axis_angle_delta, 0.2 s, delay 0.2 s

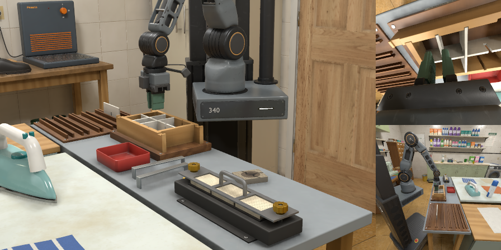R 261 -237 100, 0 -1 -100, 88 48 0, 16. Base. Camera 1791 -193 460, -96 3 -27, 4 100 -2

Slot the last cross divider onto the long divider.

position: -6.1 -4.7 2.9; rotation: 0.00 -0.01 -1.00 31.6; gripper: 2.0
base: 0.0 0.0 0.0
